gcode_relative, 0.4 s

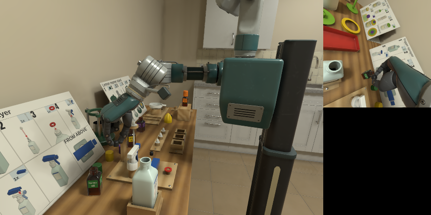R 370 320 179, 14 -9 -99, 57 83 1, 2, tips 15 35 124, 16 60 125, 7 44 65, -10 41 58, -21 40 52. Base. Camera 73 730 420, 35 -90 -27, -93 -37 3

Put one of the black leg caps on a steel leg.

G91 G1 X30.8 Y-22.9 Z88.5 A0.0 B0.0 C-6.9 S0.6
M100 (middle) 0.1 1.1 -2.3
M100 (ring) -0.8 2.6 -2.3
M100 (little) -0.4 1.0 -1.1
